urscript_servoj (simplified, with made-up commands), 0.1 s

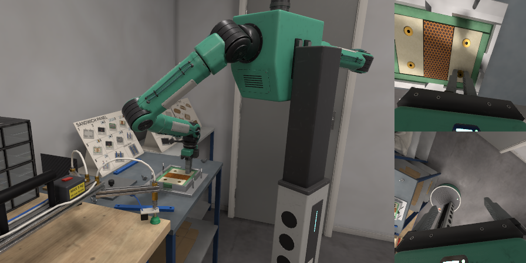R joints 110 111 -97 137 -86 103 -133, 285 -488 462, 0 0 -100, -35 -94 0, 110. L joints 38 39 -89 106 -141 74 105, 390 154 46, 4 2 -100, 49 -87 0, 14. Torso joints 920. Base. Camera -576 971 550, 72 -65 -24, -66 -75 2
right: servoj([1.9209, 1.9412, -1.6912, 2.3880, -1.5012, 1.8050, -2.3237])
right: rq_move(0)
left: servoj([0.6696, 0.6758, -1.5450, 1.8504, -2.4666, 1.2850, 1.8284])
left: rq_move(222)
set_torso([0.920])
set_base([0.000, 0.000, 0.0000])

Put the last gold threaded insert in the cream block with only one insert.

left: servoj([0.6717, 0.6793, -1.5349, 1.8339, -2.4174, 1.2672, 1.7957])
left: rq_move(255)
set_base([0.000, 0.000, 0.0002])
